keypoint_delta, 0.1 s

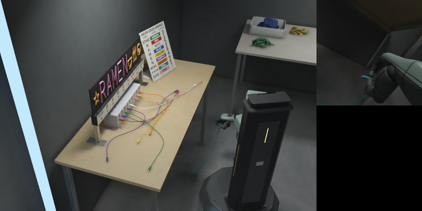R 520 1886 2299, -37 93 9, -81 -36 46, 0, tips 22 45 129, 24 69 131, 8 54 76, -13 52 68. Base. Camera 2305, 0 59 81, 100 0 0

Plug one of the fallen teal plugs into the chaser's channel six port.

R509451497494497513495495514t501510495i502490495m500499500r500499500 B500500500
